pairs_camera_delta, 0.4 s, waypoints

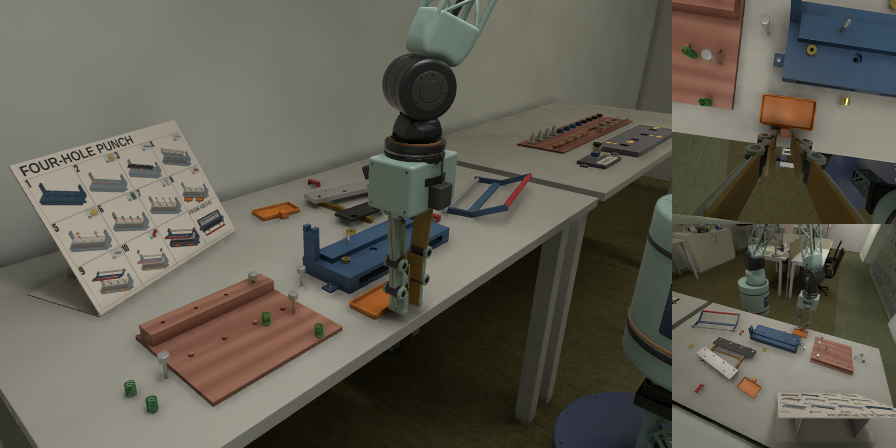R 117 118 879, 0 92 39, 70 -28 66, 27. Base. Camera 486, 0 -92 -39

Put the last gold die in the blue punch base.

position x=+5 y=-39 z=+20 rotation rx=-0.3 ry=-0.1 rz=+0.3 grip=-1 | base forward=+0 left=+0 turn_left=+0.0
